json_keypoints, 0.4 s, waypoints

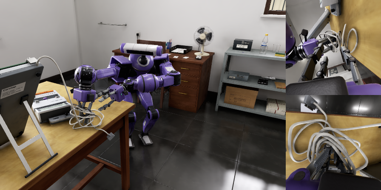R 795 -512 808, 19 -19 -96, 55 -79 26, 6. L 717 -404 851, 58 -80 -16, -6 16 -99, 56. Camera 1815 -474 1376, -88 26 -40, 28 96 1
{"right": {"points": [772.2, -489.3, 923.8, 787.4, -501.4, 804.7, 801.7, -522.0, 811.5]}, "left": {"points": [647.3, -308.3, 870.8, 714.5, -398.4, 814.0, 718.9, -410.3, 888.8]}}

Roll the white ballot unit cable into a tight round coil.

{"right": {"points": [773.3, -488.4, 924.4, 787.4, -500.1, 805.0, 802.2, -521.9, 812.0]}, "left": {"points": [656.6, -321.1, 868.3, 724.3, -412.3, 818.6, 727.8, -422.0, 879.6]}}
